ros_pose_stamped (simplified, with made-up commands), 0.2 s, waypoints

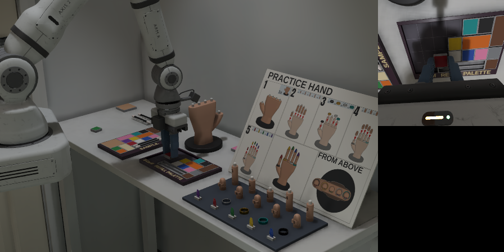R 465 28 42, 0 1 -100, 30 -95 -1, 27. Base. Camera -34 -1532 737, 31 88 -35, 94 -35 -4
pose: {position: {x: 0.4650, y: 0.0279, z: 0.0422}, orientation: {x: -0.988, y: -0.152, z: 0.001, w: 0.004}}
gripper: {position: 0.0270}
base: {forward: 0.0000, left: 0.0000, turn_left: 0.000}

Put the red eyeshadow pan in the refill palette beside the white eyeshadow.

pose: {position: {x: 0.4663, y: 0.0270, z: 0.0356}, orientation: {x: -0.988, y: -0.152, z: 0.000, w: 0.001}}
gripper: {position: 0.0250}
base: {forward: 0.0002, left: 0.0000, turn_left: 0.000}
